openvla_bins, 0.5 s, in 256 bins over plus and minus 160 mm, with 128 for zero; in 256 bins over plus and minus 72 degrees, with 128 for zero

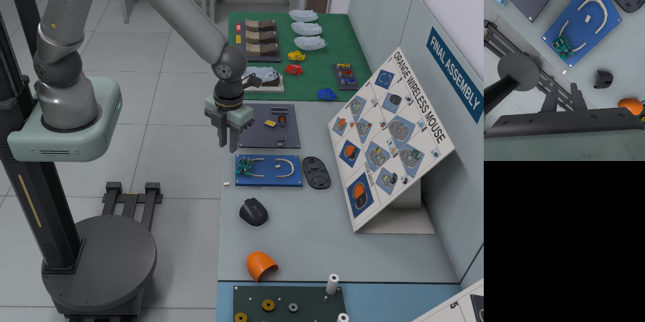R -33 -41 1121, -3 75 66, 77 43 -46, 23. Base. Camera 1648, 2 -75 -66

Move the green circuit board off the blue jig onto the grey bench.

159 140 199 129 94 99 54 128 128 128
